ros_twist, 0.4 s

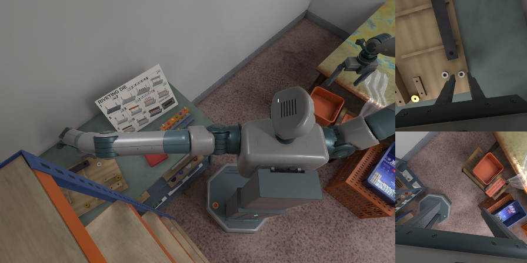R 452 -413 314, 0 0 -100, 0 -100 0, 128. L 118 944 57, 0 0 -100, 87 49 0, 36. Base. Camera -273 287 1253, 42 4 -91, 4 -100 -3

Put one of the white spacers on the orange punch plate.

right_twist: {linear: {x: 0.000, y: 0.000, z: 0.000}, angular: {x: 0.00, y: 0.00, z: 0.00}}
right_gripper: {position: 0.128}
left_twist: {linear: {x: 0.002, y: -0.001, z: -0.060}, angular: {x: 0.00, y: 0.00, z: 0.00}}
left_gripper: {position: 0.036}
cmd_vel: {linear: {x: 0.000, y: 0.000}, angular: {z: 0.000}}
